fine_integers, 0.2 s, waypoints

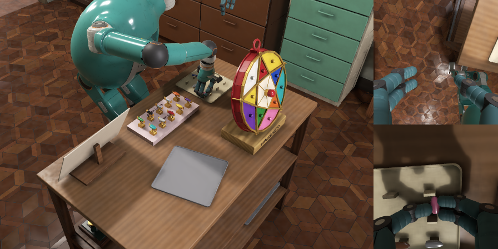R 473 -29 6, 0 0 -100, -18 -98 0, 7, tips 0 -13 130, 12 10 131, -12 11 131. L 362 379 211, 0 -1 -100, 2 -100 1, 60, tips 0 39 145, 12 -38 146, -12 -38 146. Base. Camera 1063 -1255 1090, -35 64 -68, 87 50 2
47314,-2950,556,-31291,2776,-49,696,0,-1349,12952,1152,1046,13086,-1151,1069,13120,36210,37869,21085,31334,308,54,5964,0,3856,14540,1152,-3841,14638,-1152,-3795,14621,0,0,0

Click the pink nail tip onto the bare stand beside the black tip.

47314,-2950,456,-31295,2779,-47,0,0,-1192,12788,1151,864,12949,-1151,912,12956,36232,37905,21063,31334,309,53,6004,0,3931,14534,1152,-3831,14645,-1152,-3873,14630,3,1,0
